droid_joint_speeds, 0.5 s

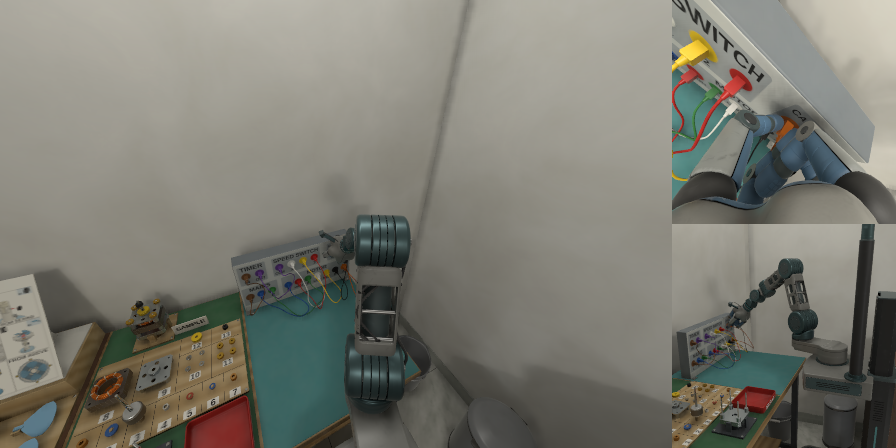R joints 16 13 12 119 -21 7 71, 703 -171 182, 71 2 -71, 3 -100 0, 13, tips 0 -14 158, -23 0 94, 0 18 157, 17 0 122. Torso joints 588. Base. Camera 22 126 762, 79 -35 -51, -41 -91 0

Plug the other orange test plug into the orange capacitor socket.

[0.00, 0.01, -0.10, 0.03, -0.01, 0.06, 0.02, 0.87, 0.000, -0.019, 0.001, 0.000, 0.000, 0.000, 0.000, 0.000, 0.000, 0.000, 0.000, 0.000, 0.000, 0.000, 0.000, 0.000]
